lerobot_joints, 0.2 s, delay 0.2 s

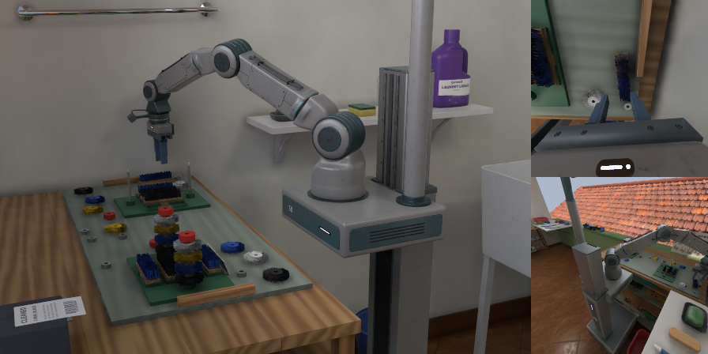R joints 54 55 -11 61 9 65 -70, 395 -573 976, -1 -1 -100, 9 -100 1, 39. Torso joints 575. Base. Camera 896 1451 1465, -38 -89 -26, -92 40 -2
{"j1.pos": 54.3, "j2.pos": 54.8, "j3.pos": -10.6, "j4.pos": 61.1, "j5.pos": 8.9, "j6.pos": 64.8, "j7.pos": -69.5, "grip.pos": 35, "t1.pos": 575.0, "forward.pos": 0.0, "left.pos": 0.0, "turn_left.pos": 0.0}

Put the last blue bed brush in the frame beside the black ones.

{"j1.pos": 55.3, "j2.pos": 57.6, "j3.pos": -10.4, "j4.pos": 57.4, "j5.pos": 8.9, "j6.pos": 65.6, "j7.pos": -70.1, "grip.pos": 35, "t1.pos": 575.0, "forward.pos": -0.1, "left.pos": 0.0, "turn_left.pos": 0.0}
